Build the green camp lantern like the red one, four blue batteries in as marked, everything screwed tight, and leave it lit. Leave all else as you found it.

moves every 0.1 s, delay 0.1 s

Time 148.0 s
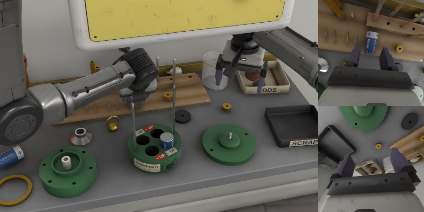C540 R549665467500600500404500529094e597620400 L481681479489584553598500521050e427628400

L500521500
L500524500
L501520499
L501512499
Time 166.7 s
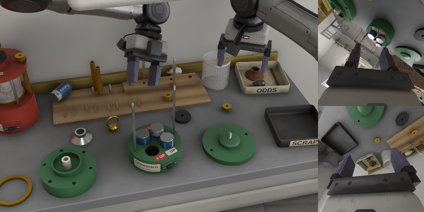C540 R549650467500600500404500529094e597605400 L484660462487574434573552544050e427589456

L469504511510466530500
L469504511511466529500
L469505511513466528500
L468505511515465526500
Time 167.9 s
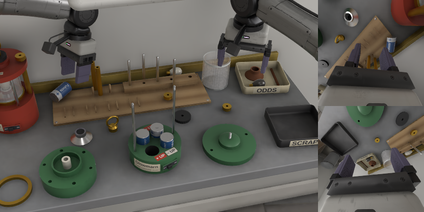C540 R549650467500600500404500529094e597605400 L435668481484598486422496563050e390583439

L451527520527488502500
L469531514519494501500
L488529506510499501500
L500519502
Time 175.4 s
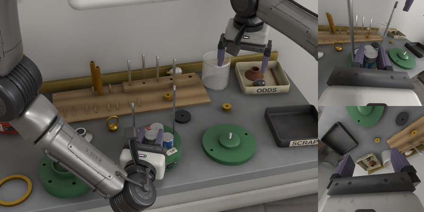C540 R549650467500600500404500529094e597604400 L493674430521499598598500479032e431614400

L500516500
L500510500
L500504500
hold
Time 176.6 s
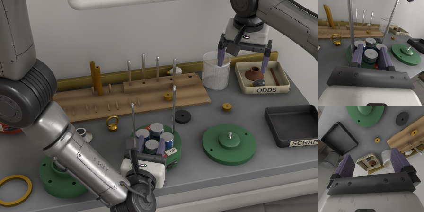C540 R549650467500600500404500529094e597604400 L493679430521500598598500479039e436614398

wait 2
L498493489
L495486477499500501540
L486483470492500506540
L478484471483501511540
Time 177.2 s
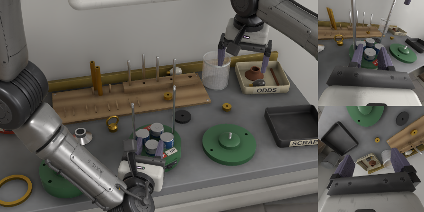C540 R549650467500600500404500529094e597604400 L491675422521505598598502479039e428613396

L470488482477502515540
L466494493474503516538
L466498501473504516500e447479512
L467499503472505516500e453477516
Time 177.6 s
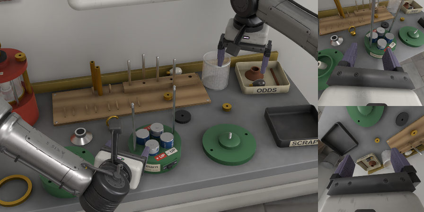C540 R549650467500600500404500529094e597605400 L477671417519545588595516472076e403606397

L468499503472507515500e458476517
L469499502472508514500e463474519
L468499502471509514500e467474523
L468499501471509513500e471473527
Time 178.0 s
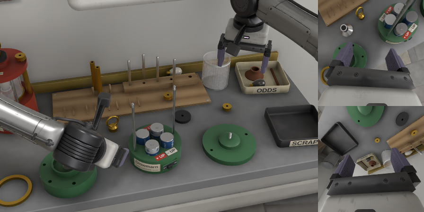C540 R549650467500600500404500529094e597604400 L463671418513580559586521453086e387595406

L467498501471510512500
L465498500470510511500
L463503500470511510500
L464510499472510508500e487478523
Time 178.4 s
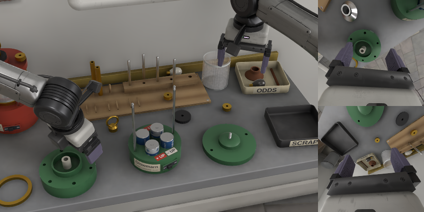C540 R549650467500600500404500529094e597604400 L449671419504598519574510434086e377583419

L477520499480507505500e498493511
L491525498489503502500
L500518499496501501500
hold
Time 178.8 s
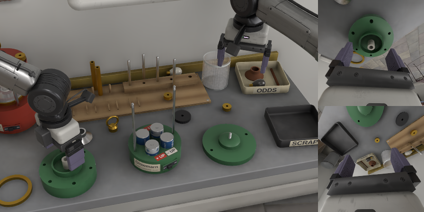C540 R549650467500600500404500529094e597605400 L443679418501600500570499428086e378582422

hold
L499500499
L500502500
L499509500
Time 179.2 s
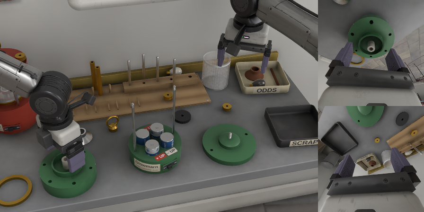C540 R549650467500600500404500529094e597605400 L443679418500600500570500428086e378582422

L499516500
L500518499
L500515499
L500509500
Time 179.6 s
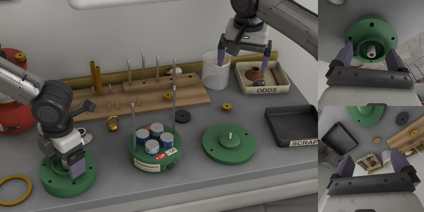C540 R549650467500600500404500529094e597605400 L442686418500600500570500428086e381585422

hold
hold
L500500500500500500478
hold
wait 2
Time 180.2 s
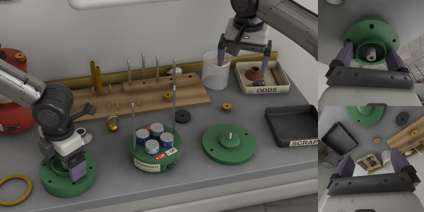C540 R549650467500600500404500529094e597605400 L442687418500600500570500428085e382586422

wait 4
L500500500500500500493
hold
hold
L500500500500500500504
hold
hold
L500486501
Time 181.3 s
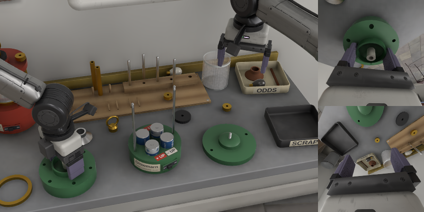C540 R549650467500600500404500529094e597605400 L442687418500600500570500428068e382586422

L500470503500498500500
L503456511500495500500
L508447519500491500500
L515444526500488500500
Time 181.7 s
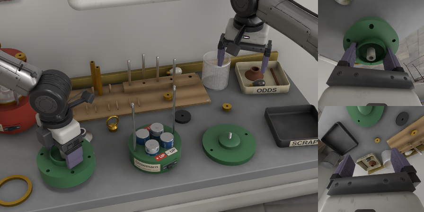C540 R549650467500600500404500529094e597605400 L443673421500600500573500432069e376578424

L519445529500486500500
L525448529500485500500
L530450529500484500500
L537454527500484500500
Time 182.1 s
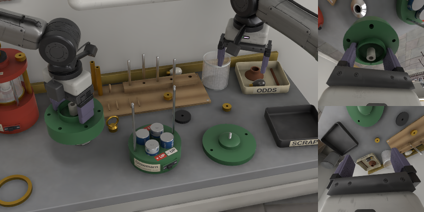C540 R549650467500600500404500529094e597605400 L452650433500600500586500449069e376575432

L543457523500484500500
L550462515500484500500
L555468508500484500500
L558477497500486500500
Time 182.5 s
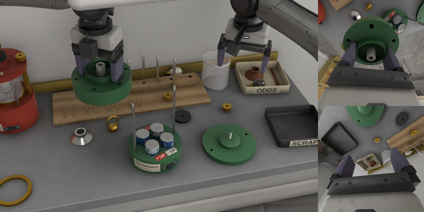C540 R549650467500600500404500529094e597605400 L471632441500600500595500470069e393581444

L557486489500488500500
L545503485500490499500
L529517487500493499500
L512521492
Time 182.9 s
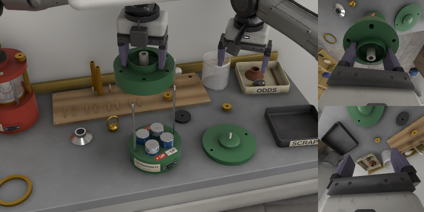C540 R549650467500600500404500529094e597605400 L492629437500600500599500487069e412592446

L503517497
L500510500
hold
hold
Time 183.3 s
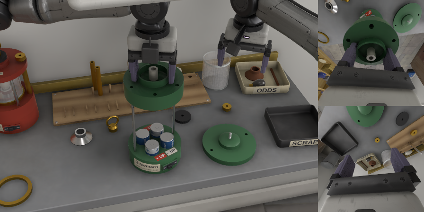C540 R549650467500600500404500529094e597605400 L494635435501600500599499488069e413593445

hold
L500502500
L500505499
L500506499
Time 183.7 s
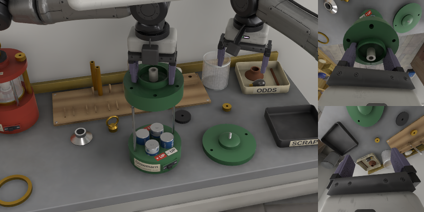C540 R549650467500600500404500529094e597605400 L494636435501600500599499488069e413593444

L500506500
hold
L500501500
hold
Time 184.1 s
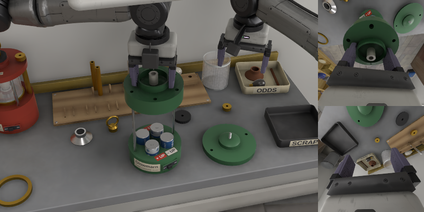C540 R549650467500600500404500529094e597605400 L494638435501600500599499488069e413594444

hold
L500503500
L500506500
L500507500
L500506500
hold
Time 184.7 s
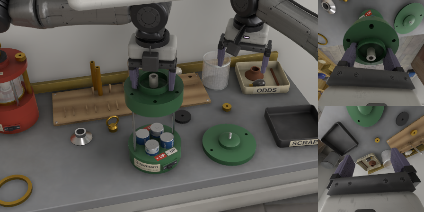C540 R549650467500600500404500529094e597605400 L494640435501600500599499488069e413594443

hold
hold
L500510500
L500520500
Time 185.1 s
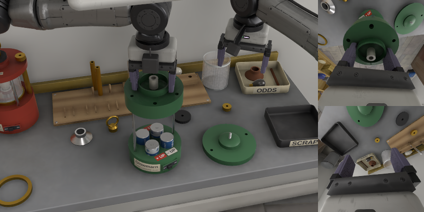C540 R549650467500600500404500529094e597605400 L494641435501600500599499488069e413594443

L500526500
L500527500
L500527500
L500527500
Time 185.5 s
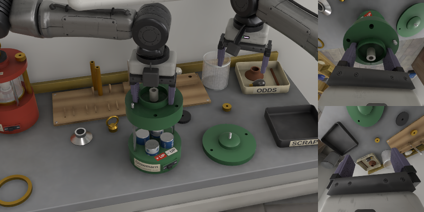C540 R549650467500600500404500529094e597605400 L494652435501600500599499488069e413596440

L500528500
L500528500
L500527500
L500527500
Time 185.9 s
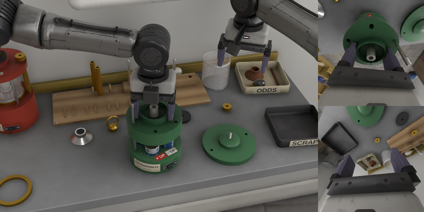C540 R549650467500600500404500529094e597605400 L494665435501600500599499488069e415599438

L500525500
L500522500
L500513500
L500504500
